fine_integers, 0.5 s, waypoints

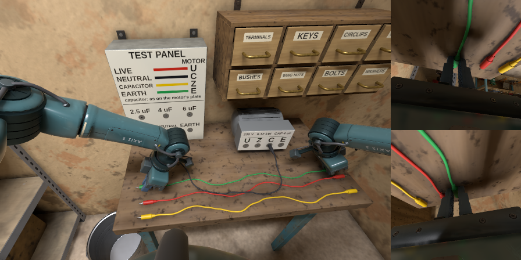R 432 -493 15, 1 -51 -86, 100 2 0, 11. L 429 115 15, 0 51 -86, -100 0 0, 11. Base. Head -6 41. Camera 112 -8 513, 75 -7 -66, -10 -100 0
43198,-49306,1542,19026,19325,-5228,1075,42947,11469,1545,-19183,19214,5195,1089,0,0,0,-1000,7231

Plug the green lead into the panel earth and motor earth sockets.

43303,-45753,6450,13786,22822,-3795,0,46209,7686,6476,-13686,22805,3679,48,-9,-3,-2,-979,7223
